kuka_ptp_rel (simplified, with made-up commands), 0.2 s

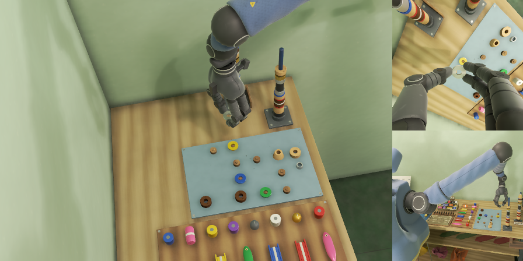R joints -29 127 7 101 -56 26 -5, 672 -657 141, 0 1 -100, -59 81 0, 22, tips 0 -22 175, 15 22 177, -15 22 177. Torso joints 569. Base. Camera 696 201 1220, 5 -60 -80, -99 6 -11

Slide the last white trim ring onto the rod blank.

PTP_REL {A1 6.63, A2 -0.20, A3 -3.39, A4 1.60, A5 -2.65, A6 1.62, A7 -4.50}
GRIP(7.2)
